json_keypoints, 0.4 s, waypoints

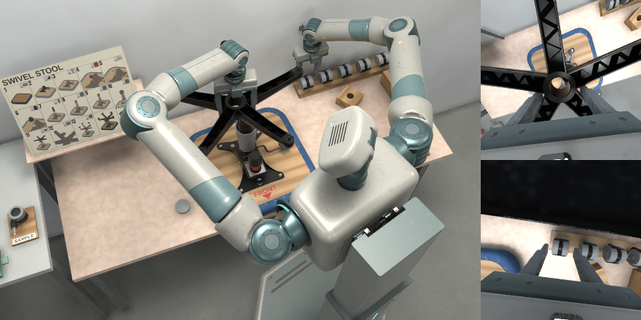R 691 -430 115, 6 -1 -100, -28 -96 0, 64. L 545 4 400, -1 1 -100, -45 -89 -1, 95. Base. Camera -286 512 1784, 42 -26 -87, -58 -82 -4
{"right": {"points": [684.5, -428.1, 235.1, 703.0, -389.1, 115.5, 679.4, -470.0, 115.1]}, "left": {"points": [545.7, 2.3, 520.3, 519.0, -48.1, 399.9, 570.6, 55.1, 400.6]}, "base": [0.0, 0.0, 0.000]}

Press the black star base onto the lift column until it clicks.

{"right": {"points": [684.0, -427.5, 235.5, 702.6, -388.6, 115.9, 679.0, -469.5, 115.6]}, "left": {"points": [535.3, -22.5, 507.4, 508.6, -68.1, 387.5, 562.8, 22.2, 387.3]}, "base": [0.1, -0.1, 0.000]}
